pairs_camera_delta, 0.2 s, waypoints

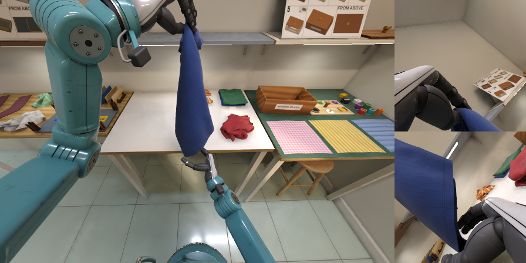R -36 87 522, -91 -37 16, 38 -66 64, 49, tips 15 15 124, 21 79 125, 4 80 125. L -12 -242 302, 58 -8 81, -36 87 34, 0, tips 2 -41 122, 20 -40 121, 7 -56 127. Base. Head -1 46. Camera 1339, 0 -70 -72

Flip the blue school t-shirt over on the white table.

R: position x=-1 y=-3 z=-5 grip=-14 thumb thumb_x=+0 thumb_y=+7 thumb_z=+0 index index_x=+0 index_y=-8 index_z=+0 middle middle_x=+0 middle_y=-9 middle_z=+0 | L: position x=+0 y=+0 z=+0 thumb thumb_x=+16 thumb_y=-28 thumb_z=-12 index index_x=-1 index_y=+12 index_z=-7 middle middle_x=-2 middle_y=+15 middle_z=-8
